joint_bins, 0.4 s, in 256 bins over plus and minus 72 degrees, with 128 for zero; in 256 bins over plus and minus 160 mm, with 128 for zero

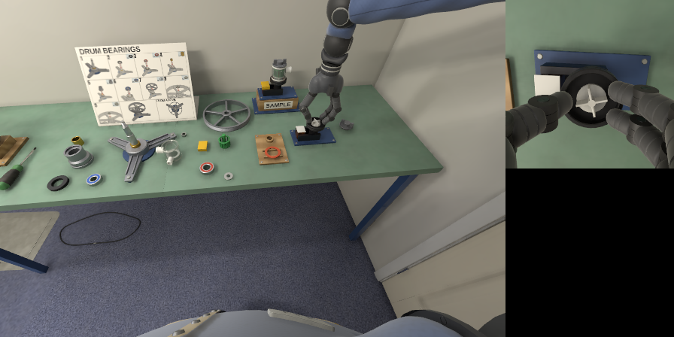R joints 117 35 -126 100 -67 18 -124, 802 -247 97, 0 0 -100, 9 -100 0, 34, tips 0 -29 176, 15 27 177, -15 29 177. Torso joints 593. Base. Camera 133 -5 604, 64 0 -77, 0 -100 0

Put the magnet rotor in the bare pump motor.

129 128 129 128 127 129 129 78 128 125 128 128 135 128 128 132 129 128 128 128 128
